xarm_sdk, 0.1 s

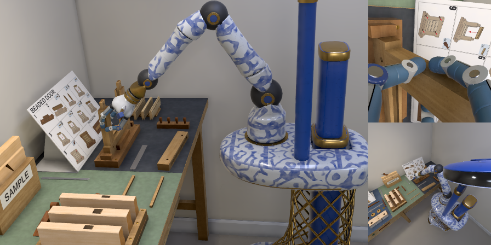R 654 66 164, 71 8 -70, 66 -42 62, 30, tips 0 -14 146, 9 2 146, -42 21 147. Base. Camera 39 1560 908, 19 -88 -43, -98 -17 -8
arm.set_servo_cartesian([654.5, 66.2, 163.7, 138.3, -20.6, 75.2])
arm.set_gripper_position(182)
arm.move_thumb(0.0, -13.7, 145.9)
arm.move_index(9.0, 2.3, 146.4)
arm.move_middle(-41.7, 20.5, 146.7)
base.move(0.0, 0.0, 0.0)

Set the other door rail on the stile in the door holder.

arm.set_servo_cartesian([654.3, 66.5, 162.9, 138.4, -20.6, 75.3])
arm.set_gripper_position(281)
arm.move_thumb(0.0, -22.3, 145.4)
arm.move_index(15.5, 4.8, 146.4)
arm.move_middle(-54.7, 27.5, 146.7)
